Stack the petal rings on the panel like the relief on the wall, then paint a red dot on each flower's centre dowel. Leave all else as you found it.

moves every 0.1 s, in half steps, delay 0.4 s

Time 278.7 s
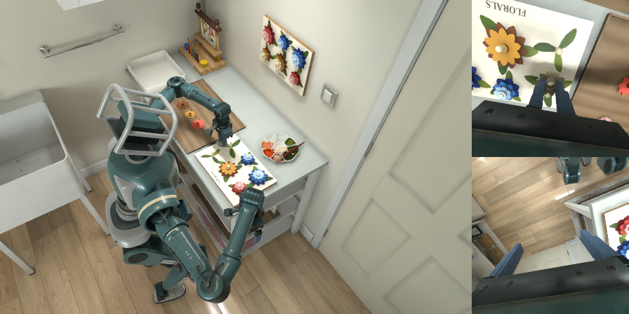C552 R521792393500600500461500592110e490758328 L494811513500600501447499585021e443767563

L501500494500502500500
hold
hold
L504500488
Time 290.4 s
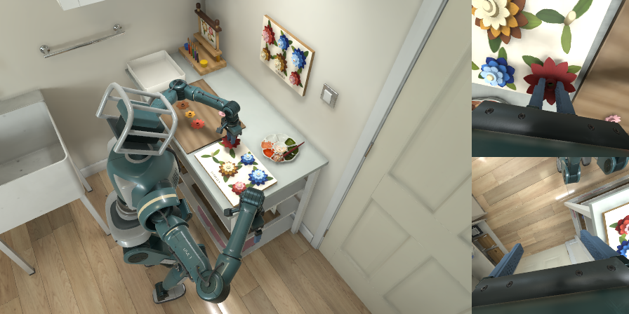C552 R521792393500600500461500592110e490758328 L503819527500600500441500581021e439770565

L500524500
hold
L498504500
hold
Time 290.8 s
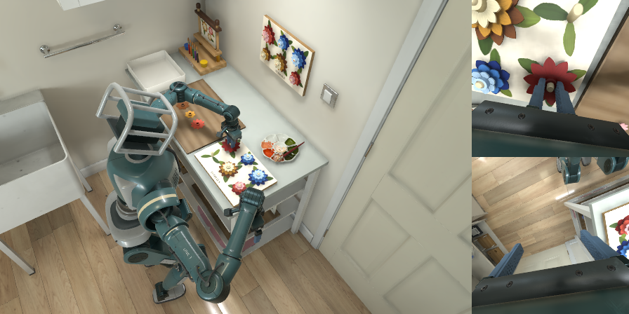C552 R521792393500600500461500592110e490758328 L503826527500600500442500581021e439773565

L500500500
L500500500500500500513
hold
hold
hold
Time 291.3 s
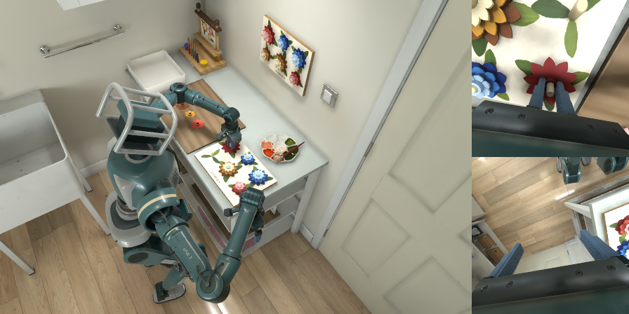C552 R521792393500600500461500592110e490758328 L503828527500600500442500581021e439774565

L500498500
L500486500
L500472500
L500448502
